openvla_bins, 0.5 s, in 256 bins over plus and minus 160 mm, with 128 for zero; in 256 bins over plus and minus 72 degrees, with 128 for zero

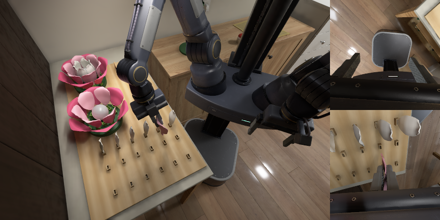R -24 46 607, 30 68 67, 88 -47 8, 6. L 338 87 540, -1 59 81, -92 -32 22, 100. Base. Camera 684, 2 -59 -80

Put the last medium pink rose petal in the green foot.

102 89 106 121 64 82 15 128 128 128 128 128 128 232 128 128 128
